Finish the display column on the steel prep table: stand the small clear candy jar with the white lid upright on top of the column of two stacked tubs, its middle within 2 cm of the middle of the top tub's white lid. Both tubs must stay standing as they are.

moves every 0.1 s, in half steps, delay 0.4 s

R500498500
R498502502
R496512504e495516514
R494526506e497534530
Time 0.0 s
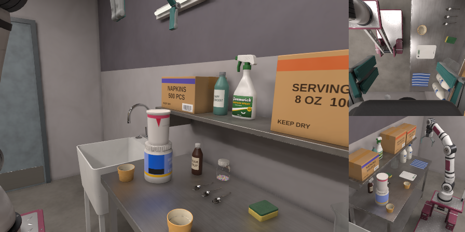C510 R486470367499600499582501557120e410451359

R494540508e496546538
R498550502e492546534
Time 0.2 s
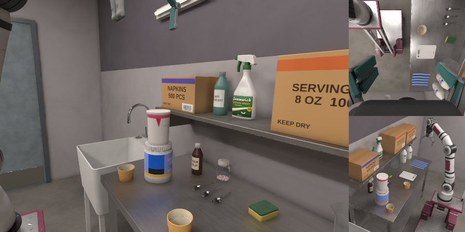C510 R486471368499600499582501557120e410451359

R500548498e495546530
R500542500e501546526
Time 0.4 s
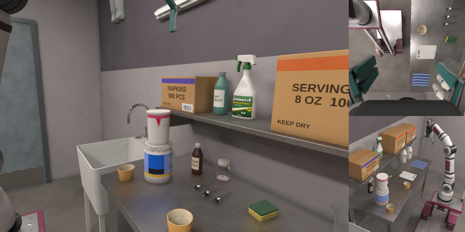C510 R486473368499600500582501557120e409452360

R500536500e503546514
R498536496496504500500e500544502
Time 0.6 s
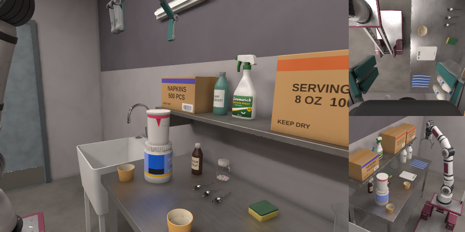C510 R485478369499600499582501557120e409457364

R496538492494506498500e496544496
R492540508500500498500e490544498
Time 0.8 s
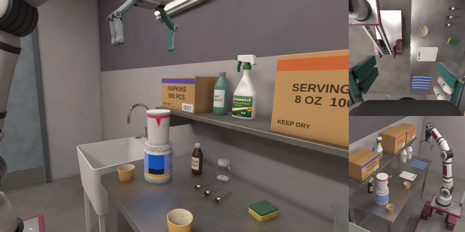C510 R485483369499600500582501557120e408462368

R485540523504496500500e488544505
R485538525e485542515
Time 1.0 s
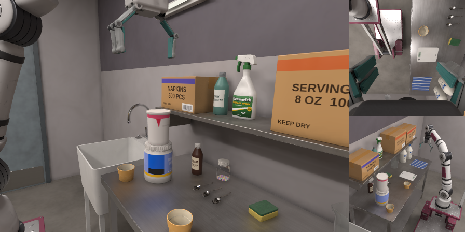C510 R485487369499600499582501557120e408467370

R487534519e487540519
R487532517e491542520
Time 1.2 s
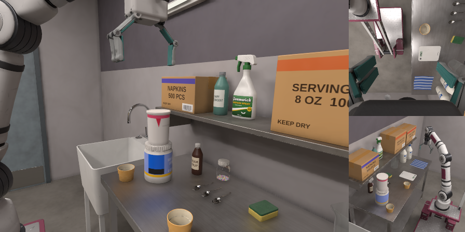C510 R485492368500600498583502555120e408472369

R491524512e501544518
R496510504e504528510
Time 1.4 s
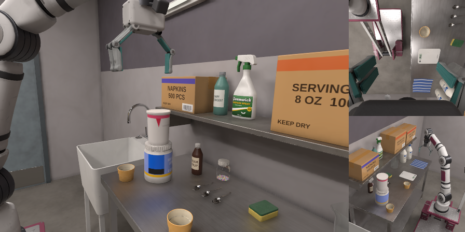C510 R483497372499600499582501557120e407477370

hold
hold
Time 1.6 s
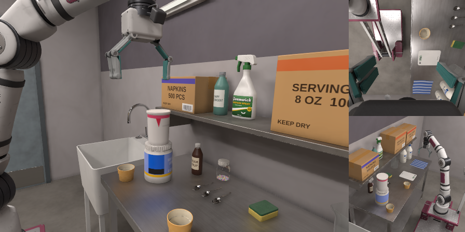C510 R481501374500600499582501557120e405481372

hold
hold
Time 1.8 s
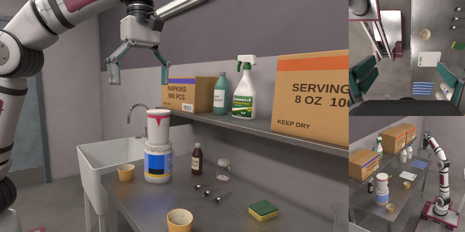C510 R481503375500600499582501557120e405486374

R507516518504504498493
R514536539508510496485
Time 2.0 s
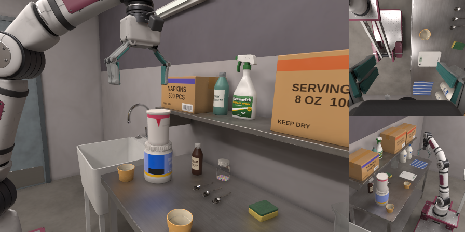C510 R481503375500600499582501557120e406487374

R521552557512518499500
R527560565514522499489
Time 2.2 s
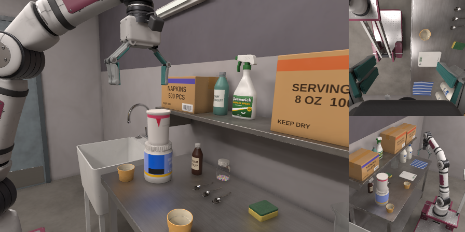C510 R481503375499600499582501557120e406487374

R531568571514526499500
R531570575516526499500
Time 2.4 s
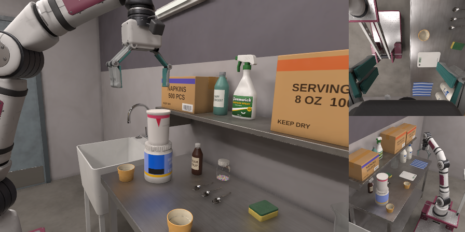C510 R482506377500600501583499555117e405486374

R533570578518528499500
R533572576518530501500
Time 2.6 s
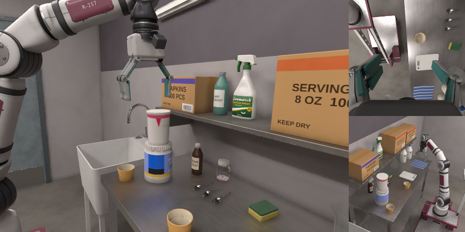C510 R485514386501600507588496547099e403486376

R533572576518530501500
R535570576518530501500
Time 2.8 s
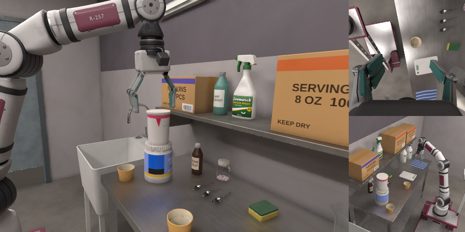C510 R488522394502599512592493538098e403486377

R535570578520532501500
R535570574520532499500
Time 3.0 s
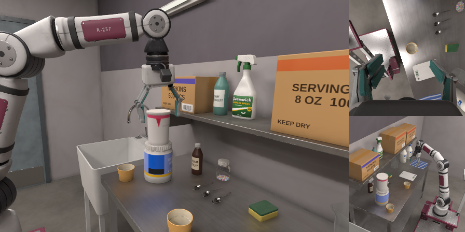C510 R492530403503598518596492526098e404486378

R537570574520532499500
R537570576520532499500
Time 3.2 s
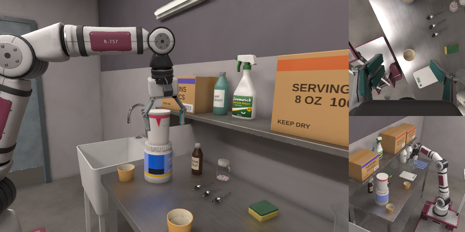C510 R495536409505597522598491518098e405487379

R537566572520532499500
R539568574522532499500
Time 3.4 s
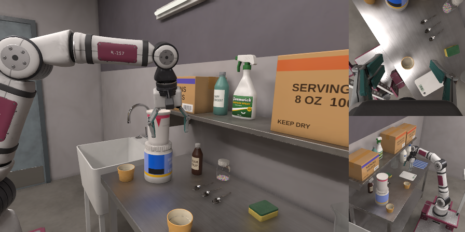C510 R498544417507596528599491505098e407488381

R541566572520532497500
R541568574520532497500e533520519
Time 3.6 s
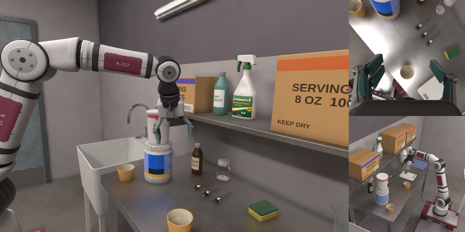C510 R502552426511594533599491493098e410489382

R543566572520530495500
R547566570520530493500
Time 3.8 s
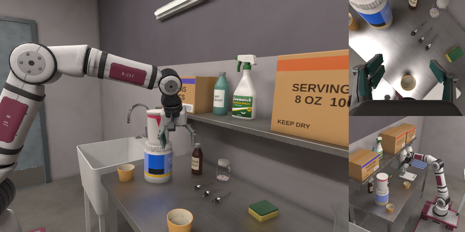C510 R506559434515591538598492481098e413490385

R549564572518530493500
R551562570518530493500
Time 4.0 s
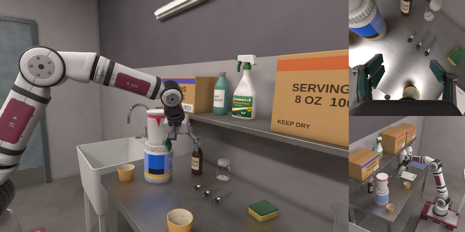C510 R511567442520588543595493468098e416492387

R557558573518530493500
R561556571516528493500
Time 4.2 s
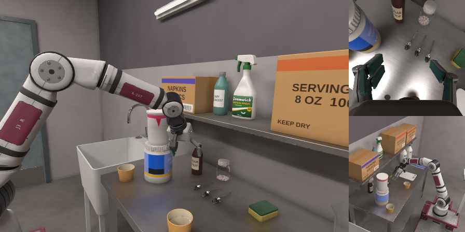C510 R517577452528584547589495455098e422496391

R567552571514528491500
R569546567515528489500
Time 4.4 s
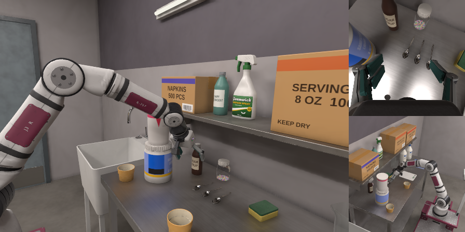C510 R521582458534581548585496447098e424498393

R567536559512524491500
R566528551510520490500
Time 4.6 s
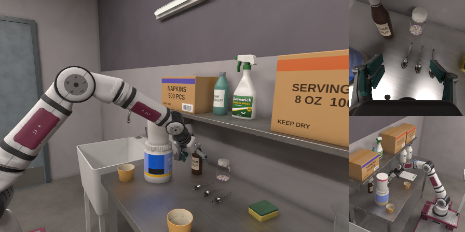C510 R527589465540577549579498438098e429502398

R556518543508514492500
R543510530506510494500
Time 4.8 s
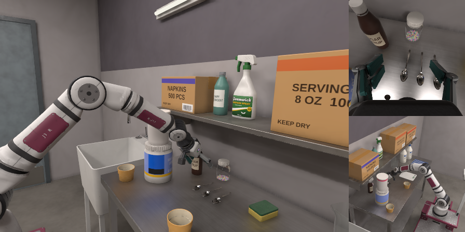C510 R536596475550573548570499429098e436512408

R525502515
hold
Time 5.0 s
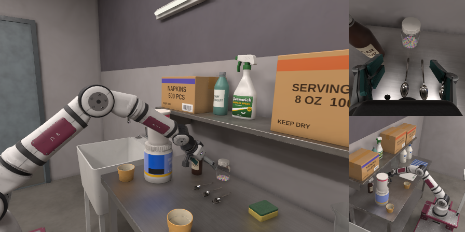C510 R543600481555570546564500424098e439519415

R500494498500502498500
hold
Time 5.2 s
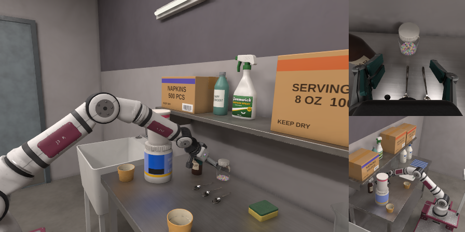C510 R547601484557568546562500422098e440522417

hold
hold
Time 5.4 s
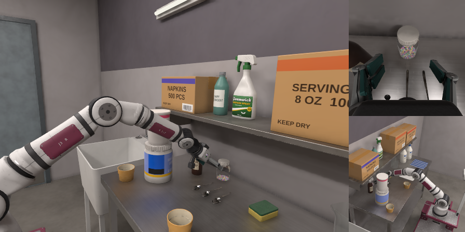C510 R549602485558567545561500421098e441525419

R500496498
R510502504502500496500
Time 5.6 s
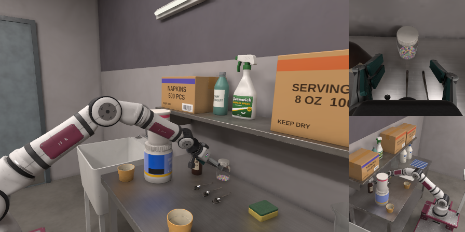C510 R549602485559567545561500420098e441525420

R527512513506500492500
R547528526511500486500
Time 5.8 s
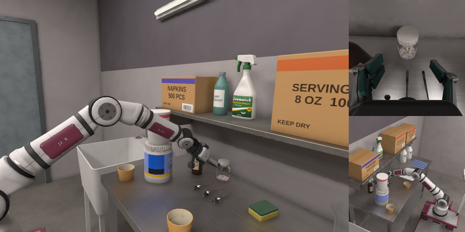C510 R549602485559567545560500420098e441525420

R560536539515500481500
R562538541515500481500
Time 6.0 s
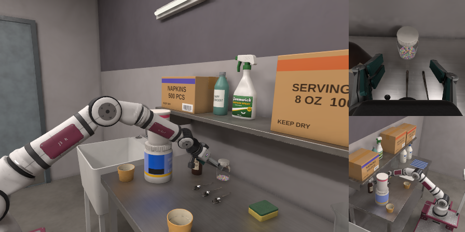C510 R550602486560566545560500420098e442526420

R559534535513500485500
R547526528509500488486
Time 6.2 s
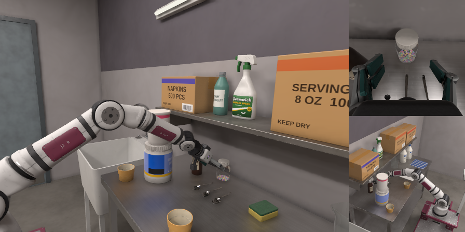C510 R555605489563562547560500420098e446532420

R535520524
R519508517
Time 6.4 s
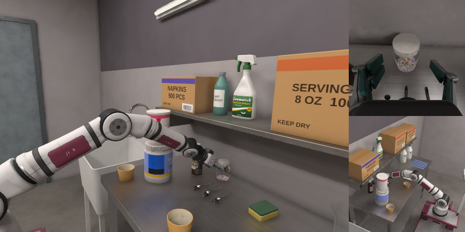C510 R560609492566557550560500420098e449536419

R508500506
hold
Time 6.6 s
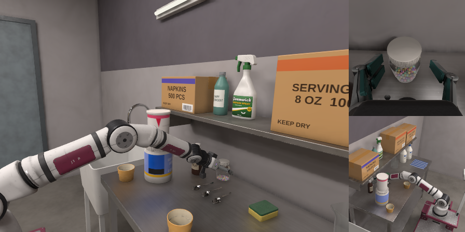C510 R566613496568552552560500420098e454546420

hold
R498496500500500500471
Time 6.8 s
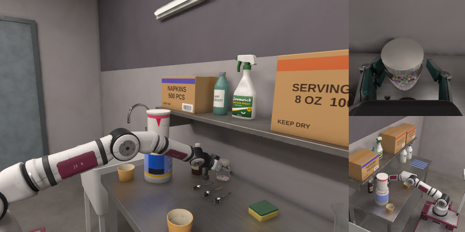C510 R569616499569550552560500420084e455555422

hold
hold
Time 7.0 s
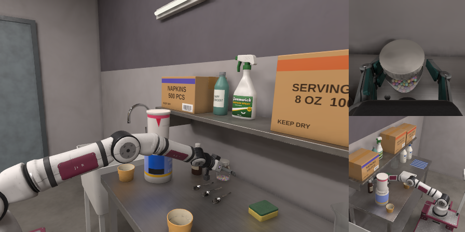C510 R570616499569550552560500420084e455557423

hold
hold
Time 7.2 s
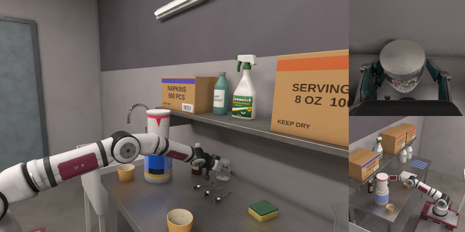C510 R570616499569550552560500420084e455558423

hold
hold
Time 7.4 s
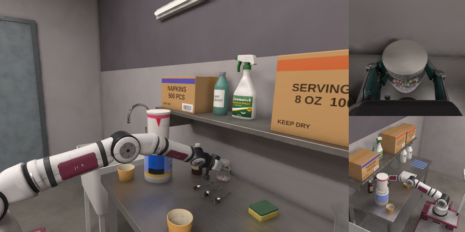C510 R569616499569550552560500420066e455558424

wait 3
R498494496
hold
R498494496
hold
hold
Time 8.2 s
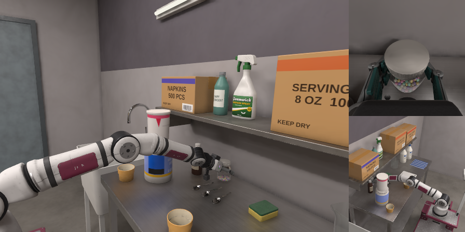C510 R569616499569550552560500420066e455557423

R492476494502504500500
R482454489502508500500
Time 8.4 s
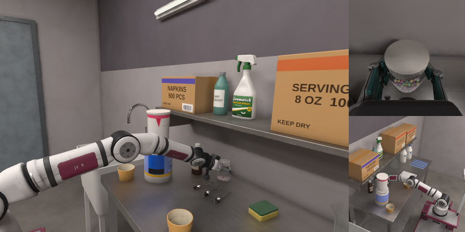C510 R569615499569550552560500420066e455557423

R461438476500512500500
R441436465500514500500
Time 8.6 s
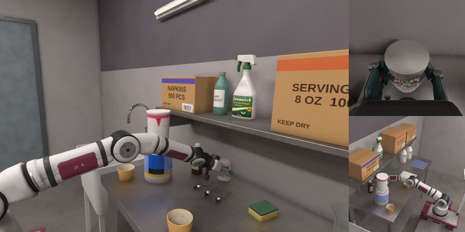C510 R569615499569550552560500420066e455557423

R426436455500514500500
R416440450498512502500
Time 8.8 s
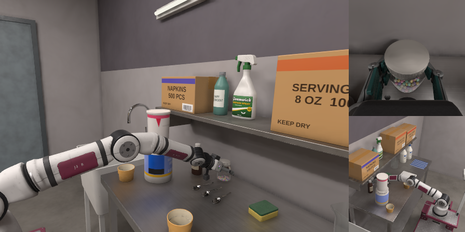C510 R569614499570550552559500420066e455555423

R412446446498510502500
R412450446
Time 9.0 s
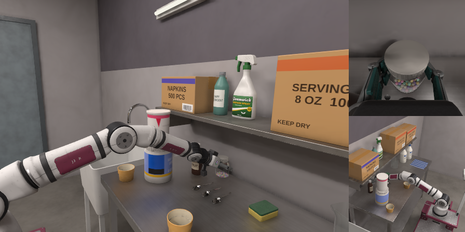C510 R564606496573549548555500417067e449539422

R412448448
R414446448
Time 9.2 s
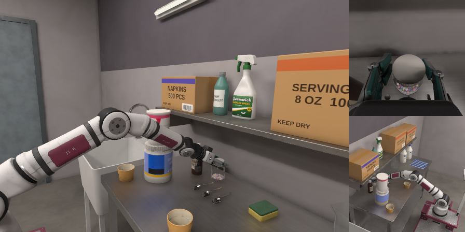C510 R558601493575549546552500415067e446532420

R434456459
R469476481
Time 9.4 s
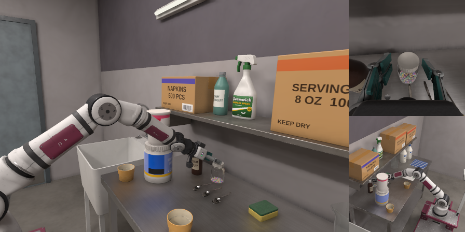C510 R548595487576549543549500413067e439521417

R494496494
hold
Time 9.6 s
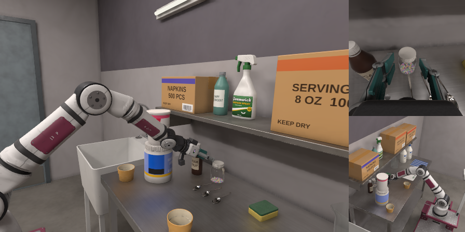C510 R537588481576549542548500412055e430507408

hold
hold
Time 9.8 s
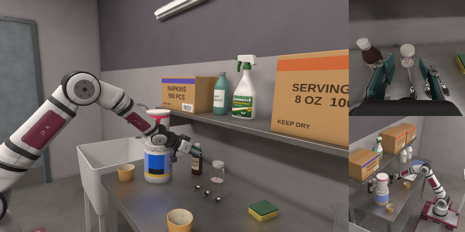C510 R531585478576549542548500412055e427504406

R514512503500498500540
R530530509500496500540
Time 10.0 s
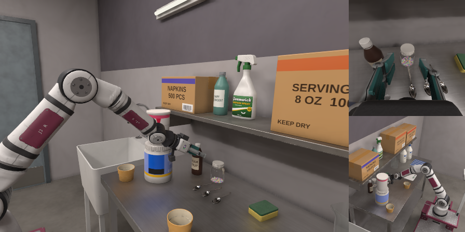C510 R530584477576549542548500412055e427504406

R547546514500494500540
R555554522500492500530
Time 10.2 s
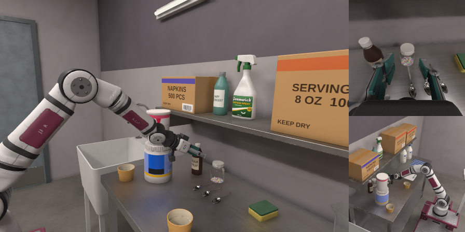C510 R530585477576550542548500412055e427504406

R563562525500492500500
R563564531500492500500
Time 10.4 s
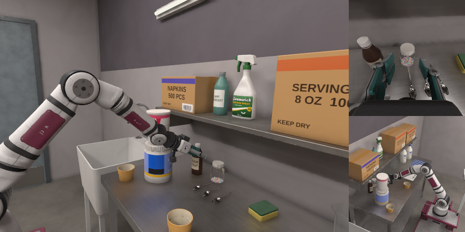C510 R534588478575550543549500413068e430507407

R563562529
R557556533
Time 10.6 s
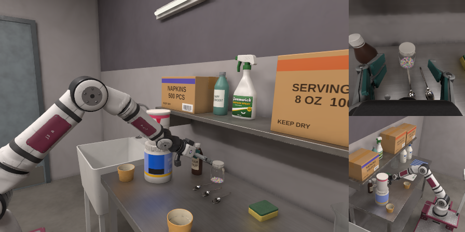C510 R540594481574550545552500414098e437513408

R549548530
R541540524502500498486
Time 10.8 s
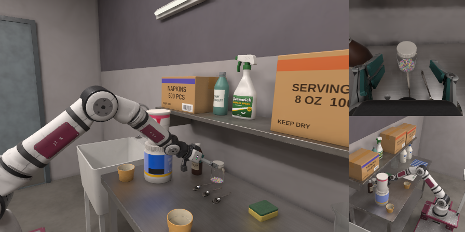C510 R545600483573550546553500416098e441517408

R531528517
R521518513
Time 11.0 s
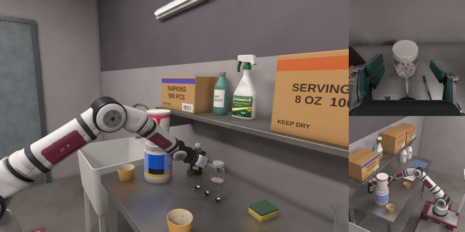C510 R552607487572551547555500416098e447526411

R510506506
hold
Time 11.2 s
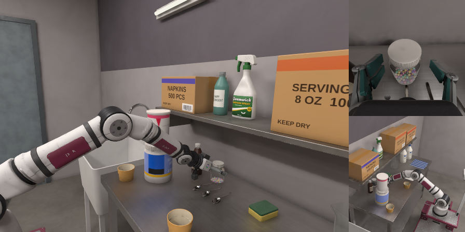C510 R558613491573550547555500416097e452538416

hold
R498496498500500500471
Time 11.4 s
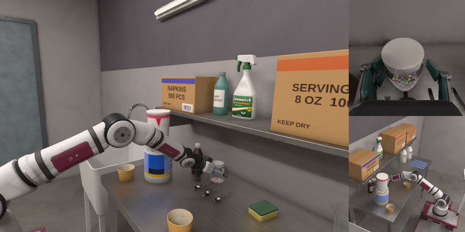C510 R560616492573550547555500416084e453542418

hold
hold
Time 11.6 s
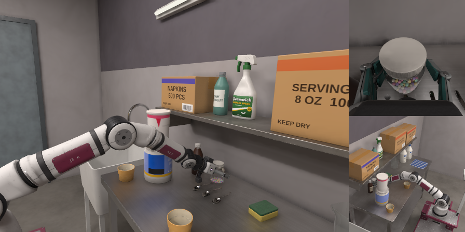C510 R561616493573550547555500416084e453543418

R500496498
hold
